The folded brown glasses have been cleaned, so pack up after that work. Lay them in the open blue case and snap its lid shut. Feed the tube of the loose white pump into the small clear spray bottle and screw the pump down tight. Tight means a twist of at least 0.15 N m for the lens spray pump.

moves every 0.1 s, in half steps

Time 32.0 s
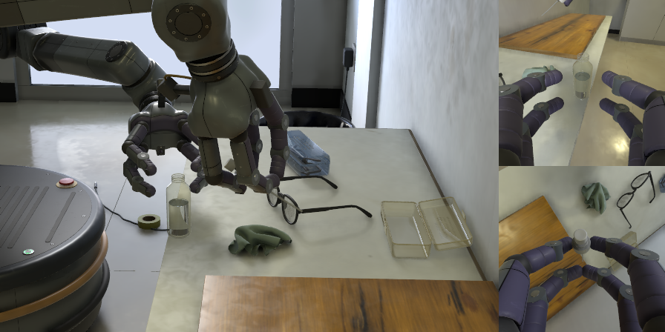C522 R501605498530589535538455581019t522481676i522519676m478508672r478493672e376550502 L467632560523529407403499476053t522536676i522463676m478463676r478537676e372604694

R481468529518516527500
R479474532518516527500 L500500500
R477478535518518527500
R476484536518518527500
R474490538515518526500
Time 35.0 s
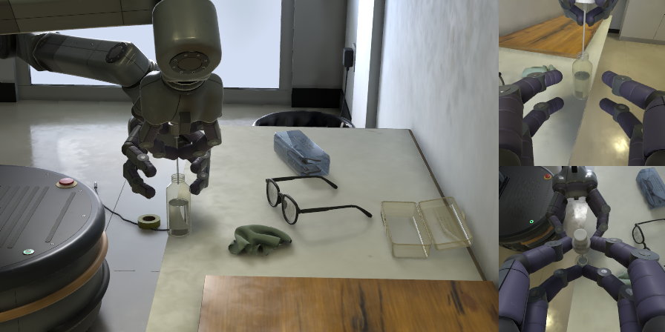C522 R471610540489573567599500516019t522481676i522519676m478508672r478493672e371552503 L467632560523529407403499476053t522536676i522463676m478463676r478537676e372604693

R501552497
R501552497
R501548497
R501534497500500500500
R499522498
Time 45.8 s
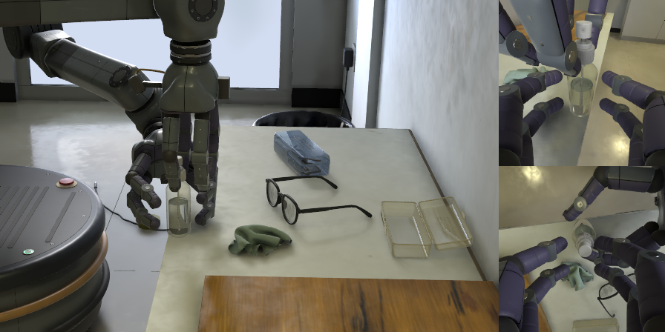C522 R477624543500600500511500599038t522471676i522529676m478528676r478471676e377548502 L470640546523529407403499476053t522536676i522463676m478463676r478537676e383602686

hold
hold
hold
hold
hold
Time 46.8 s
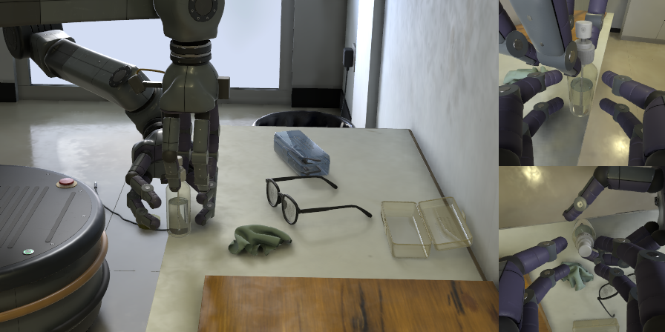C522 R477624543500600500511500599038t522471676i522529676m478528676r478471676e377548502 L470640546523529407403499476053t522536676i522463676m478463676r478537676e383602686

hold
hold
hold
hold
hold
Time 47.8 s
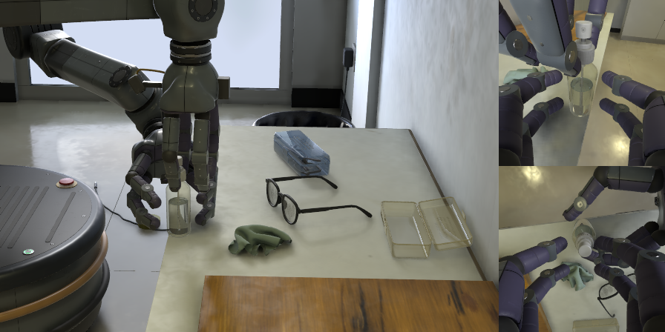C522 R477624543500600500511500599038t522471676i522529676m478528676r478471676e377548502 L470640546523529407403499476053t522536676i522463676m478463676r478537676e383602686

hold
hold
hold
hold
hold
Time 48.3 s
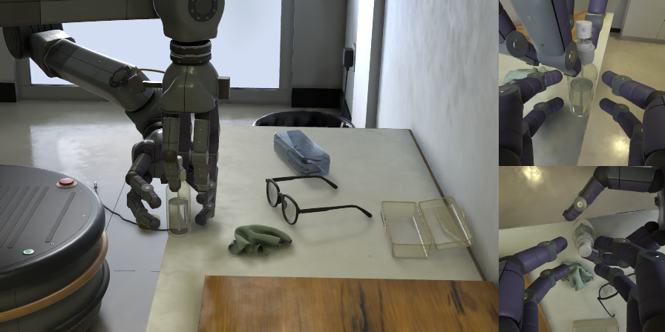C522 R477624543500600500511500599038t522471676i522529676m478528676r478471676e377548502 L470640546523529407403499476053t522536676i522463676m478463676r478537676e383602686

hold
hold
hold
hold
hold
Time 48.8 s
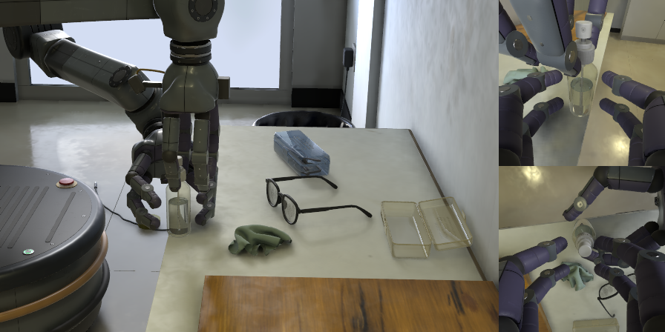C522 R477624543500600500511500599038t522471676i522529676m478528676r478471676e377548502 L470640546523529407403499476053t522536676i522463676m478463676r478537676e383602686

hold
hold
hold
hold
hold
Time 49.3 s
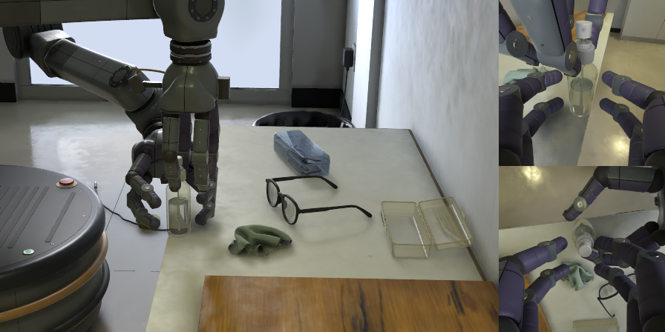C522 R477624543500600500511500599038t522471676i522529676m478528676r478471676e377548502 L470640546523529407403499476053t522536676i522463676m478463676r478537676e383602686

hold
hold
hold
hold
hold
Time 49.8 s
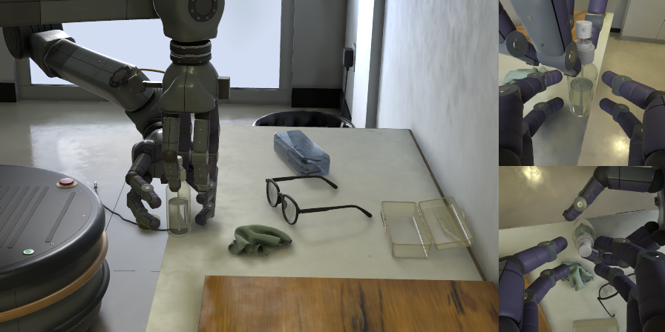C522 R477624543500600500511500599038t522471676i522529676m478528676r478471676e377548502 L470640546523529407403499476053t522536676i522463676m478463676r478537676e383602686

hold
hold
hold
hold
hold
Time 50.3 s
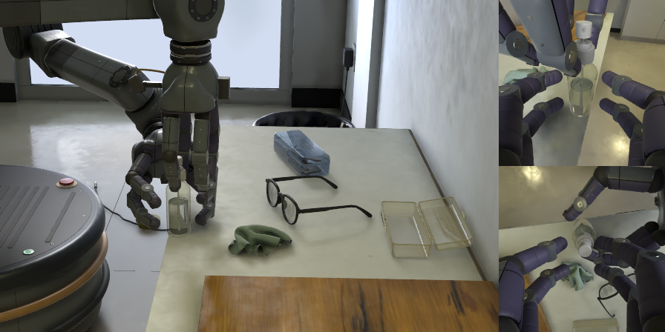C522 R477624543500600500511500599038t522471676i522529676m478528676r478471676e377548502 L470640546523529407403499476053t522536676i522463676m478463676r478537676e383602686

hold
hold
hold
hold
hold
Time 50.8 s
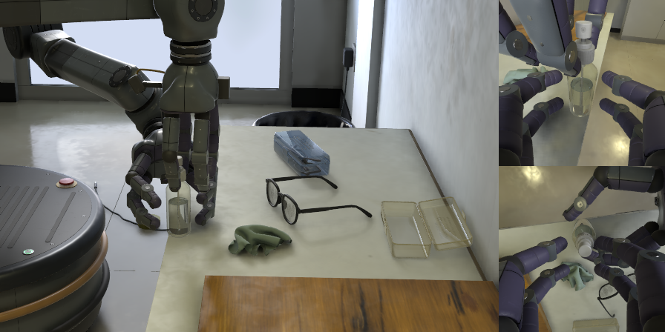C522 R477624543500600500511500599038t522471676i522529676m478528676r478471676e377548502 L470640546523529407403499476053t522536676i522463676m478463676r478537676e383602686

hold
hold
hold
hold
hold
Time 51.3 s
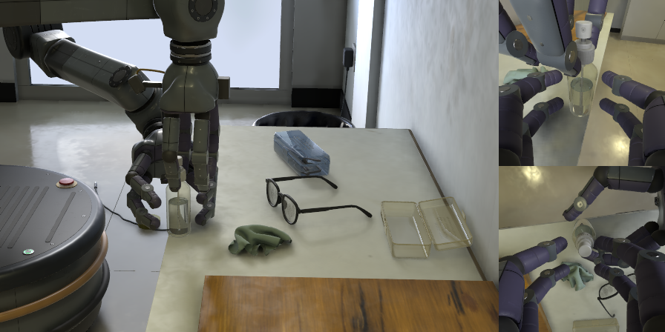C522 R477624543500600500511500599038t522471676i522529676m478528676r478471676e377548502 L470640546523529407403499476053t522536676i522463676m478463676r478537676e383602686

hold
hold
hold
hold
hold
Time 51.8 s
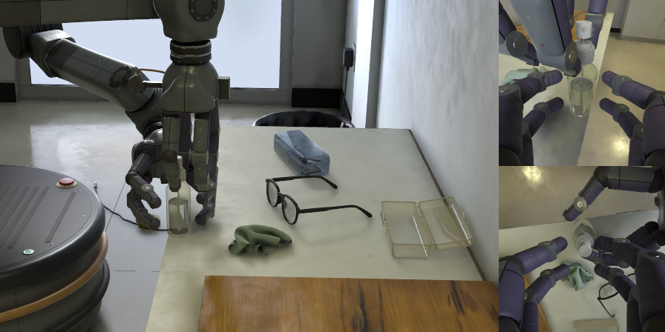C522 R477624543500600500511500599038t522471676i522529676m478528676r478471676e377548502 L470640546523529407403499476053t522536676i522463676m478463676r478537676e383602686

hold
hold
hold
hold
hold
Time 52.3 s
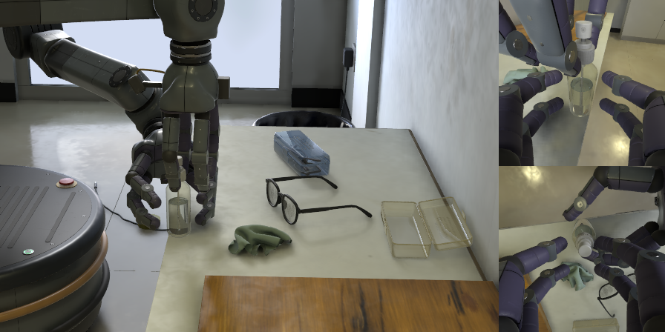C522 R477624543500600500511500599038t522471676i522529676m478528676r478471676e377548502 L470640546523529407403499476053t522536676i522463676m478463676r478537676e383602686

hold
hold
hold
hold
hold
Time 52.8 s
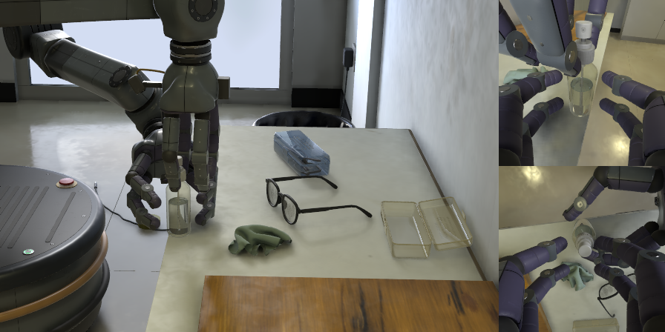C522 R477624543500600500511500599038t522471676i522529676m478528676r478471676e377548502 L470640546523529407403499476053t522536676i522463676m478463676r478537676e383602686

hold
hold
hold
hold
hold
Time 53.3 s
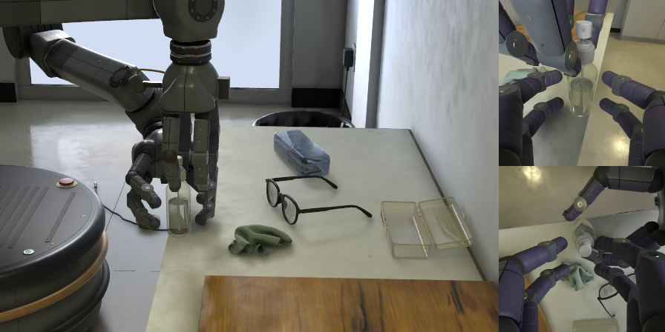C522 R477624543500600500511500599038t522471676i522529676m478528676r478471676e377548502 L470640546523529407403499476053t522536676i522463676m478463676r478537676e383602686

hold
R500498504500494500500t500504500i500496500m500498500r500503500 Lt500496500i500503500m500503500r500497500
R499498507500490500500t500512500i500488500m500489500r500511500 Lt500488500i500511500m500511500r500488500
R499500507t500508500i500492500m500492500r500508500 Lt500487500i500512500m500511500
R500500504500498500500t500504499i500494499m500494499r500506499 Lt500488500i500512500m500511500r500488500
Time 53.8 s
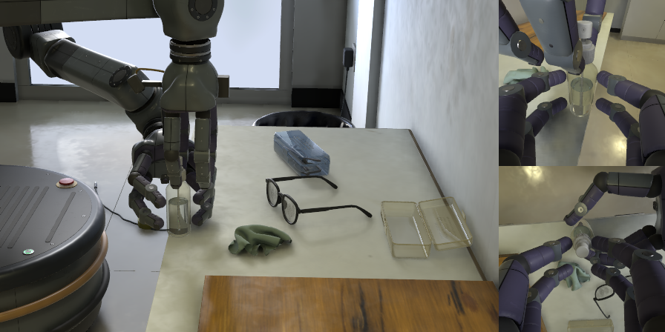C522 R476624544500600500507500600022t522480676i522521676m478521676r478479676e377548502 L470640546523529407403499476036t522527676i522471676m478471676r478529676e383602686

Rt500507497i500488495m500489496r500511496 Lt500494500i500505500m500510500r500495500
Rt500512495i500482493m500484494r500517494 Lt500498499i500501500m500501500r500499500
Rt500513495r500515494 Lt500492497i500509497m500508497r500491497
Rt500513495i500483493m500490496r500510496 Lt500487496i500516495m500515495r500484495
Ri500482494m500494498 Lt500484494i500521493m500520493r500479493
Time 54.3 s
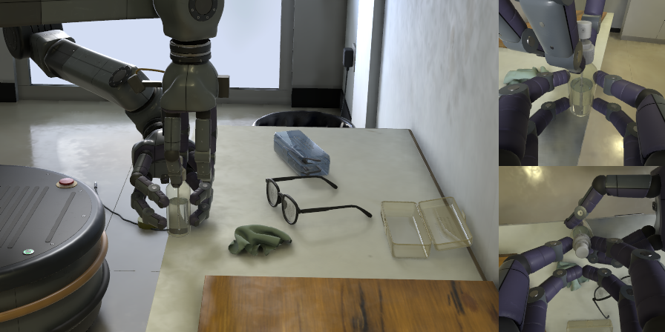C522 R476624545500600500506500600019t522481675i522519675m478508671r478492671e377548502 L470640546523529407403500476030t522524676i522475676m478474676r478525676e383602686

R499500498500504500500r500505498
R499500496500522500500
R499500492500544500500
R495500487500564500500
R492500486501580502500
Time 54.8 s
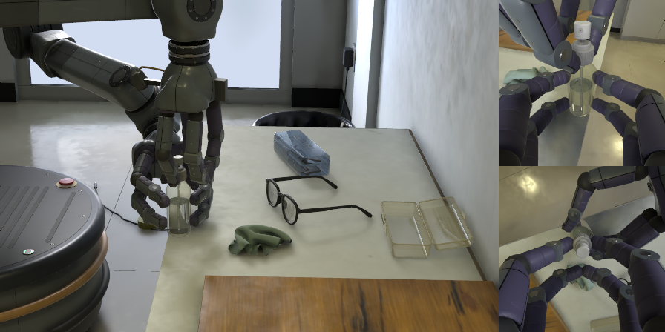C522 R476624543501600500537499593019t522482675i522520676m478507671r478492671e376548502 L470640546523530407403500476028t522523676i522475676m478474676r478524676e383602685

R490500487501590502500
R488500486500596500500
R485500489500600500500
R482500492501600502500
R481500497499600503500
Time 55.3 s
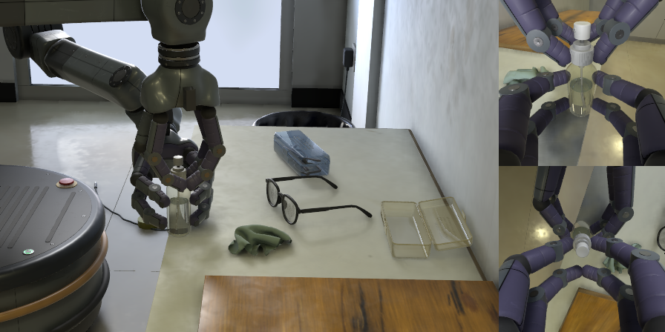C522 R472624540500600501596499526019t522481675i522520676m478507671r478492671e371548501 L470640546523530407403500476028t522522676i522475676m478474676r478524676e383602686

R482500499498600501500
R482500503500600500500
R483500505500600500500
R484500509501600502500
R486500512501600502500
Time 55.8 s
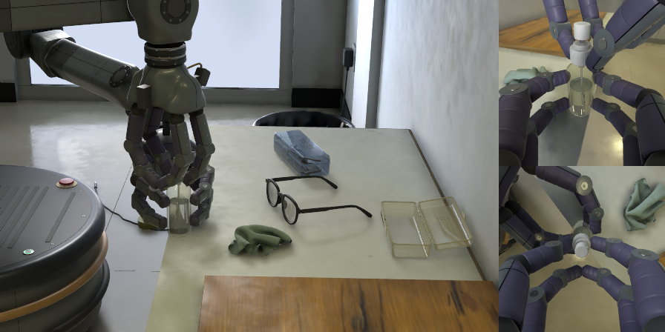C522 R467624541500600501576500435019t522481675i522519676m478507671r478492671e365553503 L470640546523530407403499476028t522522676i522475676m478474676r478524676e383602685

R489500515500600500500
R492500518500600500500
R497500519501600502500
R499500518499600503500e499548530
R502500516498592501500
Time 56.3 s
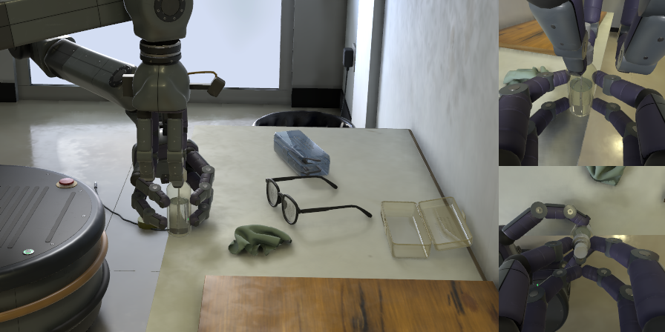C522 R465624545500600501500501400019t522481675i522519676m478507671r478492671e363567511 L470640546523530407403499476028t522522676i522475676m478474676r478524676e383602685

R503500514500580500500
R504500511500562500500
R503500507500542500500
R501500504500522500500
hold
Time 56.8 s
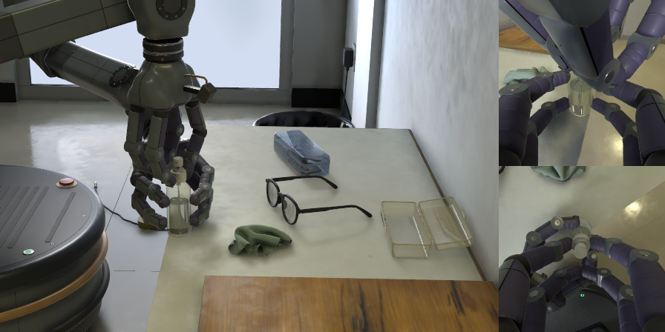C522 R466624548500600500443501418019t522481675i522519676m478507671r478492671e364575518 L470640546523530407403500476028t522523676i522475676m478474676r478524676e383602685

hold
hold
hold
hold
hold
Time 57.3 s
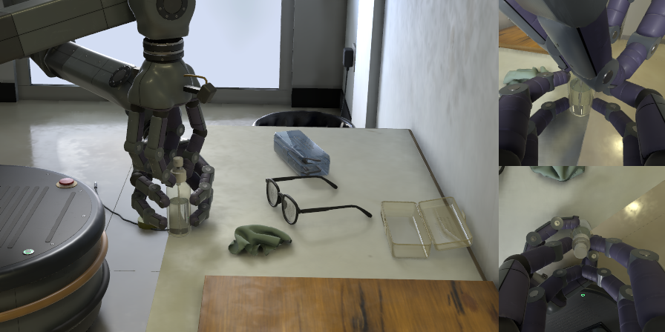C522 R466624548500600500443500418019t522481675i522519676m478507671r478492671e364575518 L470640546523530407403500476028t522523676i522475676m478474676r478524676e383602685

hold
hold
hold
hold
hold
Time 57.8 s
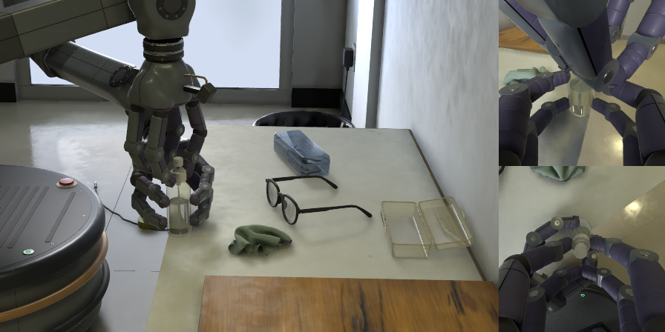C522 R466624548500600500443500418019t522481675i522519676m478507671r478492671e364575518 L470640546523530407403500476028t522523676i522475676m478474676r478524676e383602685

hold
hold
hold
hold
hold
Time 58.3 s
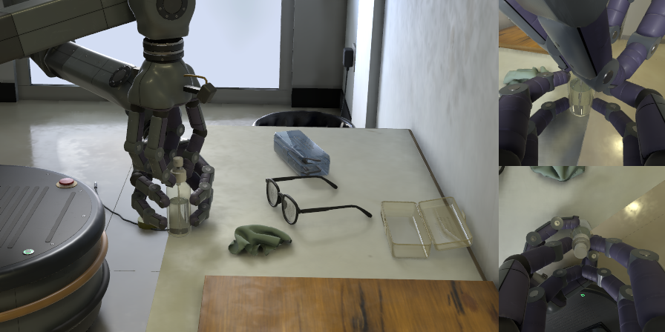C522 R466624548500600500443500418019t522481675i522519676m478507671r478492671e364575518 L470640546523530407403500476028t522523676i522475676m478474676r478524676e383602685

hold
hold
hold
hold
hold
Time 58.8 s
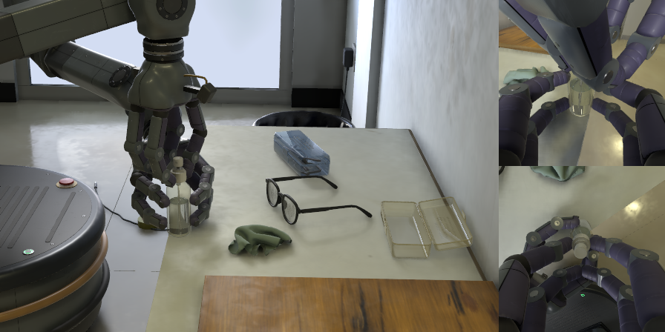C522 R466624548500600500443500418019t522481675i522519676m478507671r478492671e364575518 L470640546523530407403500476028t522523676i522475676m478474676r478524676e383602685

hold
Rt500512496i499483493m500495498
R499500498500496500500t500506498i500492497m500498499r500503499
R499500498500490500500t500500499i500500501m500501500r500499500
Rt500499499i500502500m500502500r500498500
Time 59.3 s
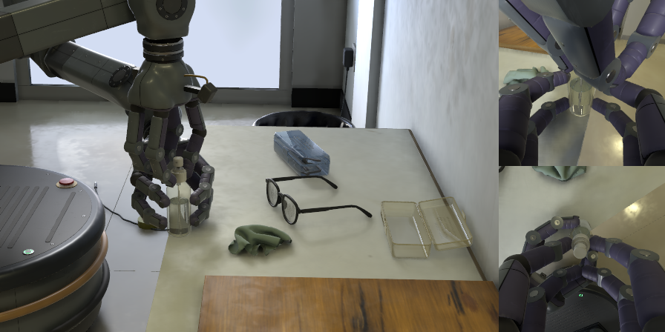C522 R466624548500600500446500416020t522479676i522519676m478508671r478492671e364575517 L470640546523530407403500476028t522522676i522475676m478474676r478524676e383602685

Rt500498500i500503500m500503500r500497500
Rt500497500i500504500m500504500r500496500
R499500498500496500500t500495500i500506500m500510502r500490502
R499500496500478500500t500495500m500512503r500488503
R497498493500456500500t500498500m500512503r500489503e498470475
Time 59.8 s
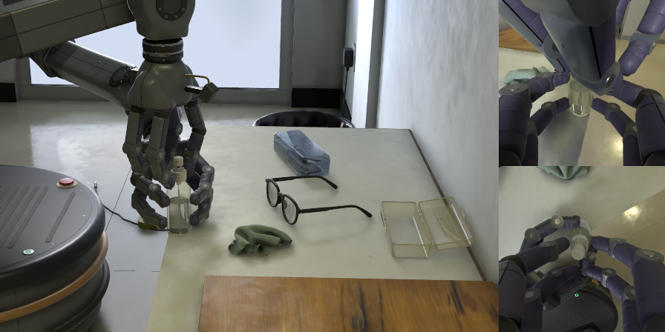C522 R466624548500600500450500414030t522474676i522524676m478515672r478485672e363573516 L470640546523530407403500476028t522522676i522475676m478474676r478524676e383602686

R496498489500434500500m500509503r500492503
R497500486500420500500r500495502
R500500485500412500500
R501500482502406499500
R506500483502404499500m500501500r500499500
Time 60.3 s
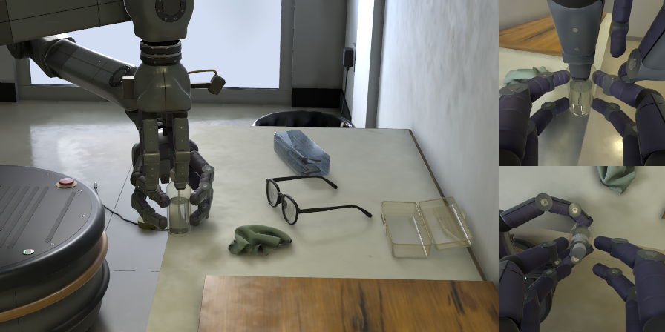C522 R466624544500600500519500402034t522473676i522526676m478526676r478474676e363561507 L470640546523529407403500476028t522522676i522475676m478474676r478524676e383602686

R509500484500406500500
R512498487500406500500
R513498488500404500500
R516498491501404497500
R517500493502406499500
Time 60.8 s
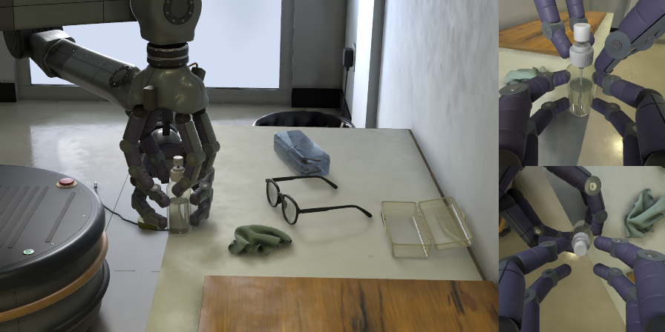C522 R469624540500600500593500464034t522473676i522526676m478526676r478474676e368550502 L470640546523529407403500476028t522522676i522475676m478474676r478524676e383602686

R518500497500406500500
R520500501499404498500
R517500504499404498500
R516500507500404500500
R515498511500404500500
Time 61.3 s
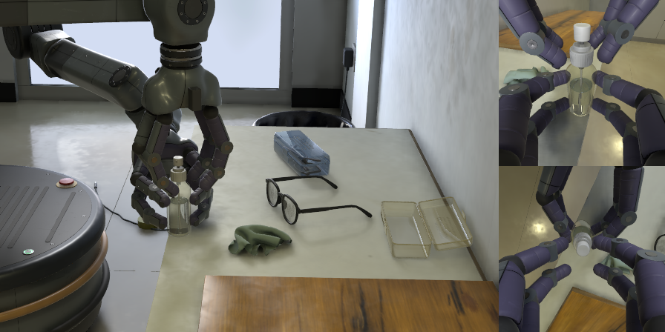C522 R474624540500600500585500553034t522473676i522526676m478526676r478474676e373548501 L470640546523529407403500476028t522522676i522475676m478474676r478524676e383602686

R512498514500404500500
R510500515500406500500
R509500516500406500500
R505500517499404498500
R500500517501404497500
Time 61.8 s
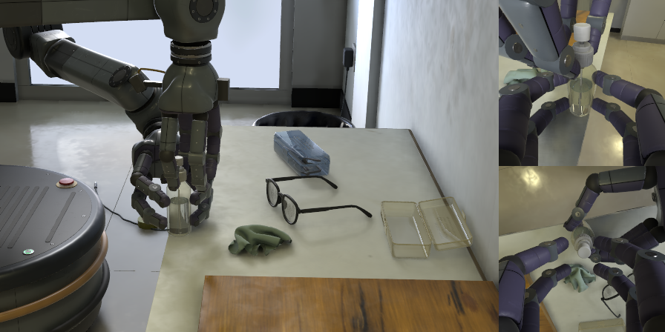C522 R476624544500600500509500600034t522473676i522526676m478526676r478474676e377548502 L470640546523529407403500476028t522522676i522475676m478474676r478524676e383602686

R497500519500404500500
R494498517500406500500
R493498514500414500500
R492500512500422500500
R493500509500438500500
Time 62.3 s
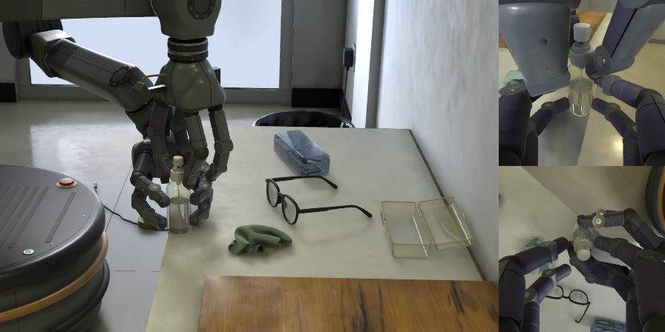C522 R475624549500600500430500572034t522473676i522526676m478526676r478474676e378545501 L470640546523529407403500476028t522522676i522475676m478474676r478524676e383602686

R493500505500458500500
R496498501500478500500
hold
hold
hold
